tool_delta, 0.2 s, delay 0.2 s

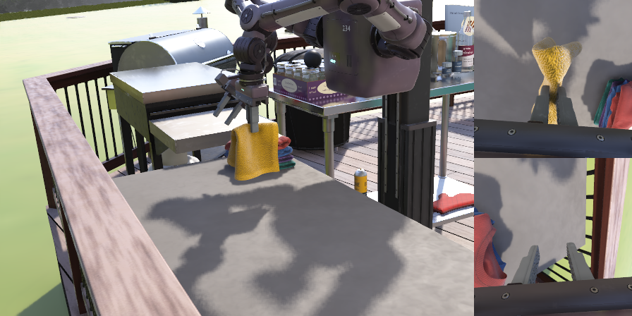R -72 386 1661, -62 74 -26, -68 -67 -29, 37. L 17 365 1429, -2 100 5, -39 -6 92, 9. Base. Camera 1375, -2 30 95, 100 7 0

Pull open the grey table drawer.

R506502505495500500497 L500502473506500500496 B500500500
